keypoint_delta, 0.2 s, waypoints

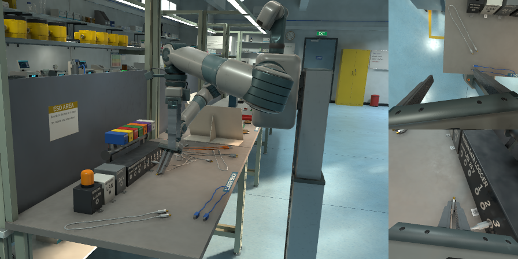R -153 587 1718, -33 82 -47, -81 0 58, 13. L -53 257 1071, 0 100 0, 5 0 100, 128. Base. Camera 1405, 1 21 98, 100 -4 0

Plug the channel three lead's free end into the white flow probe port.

R508434511490502508510501494 L501500500499500501497500501 B500500501
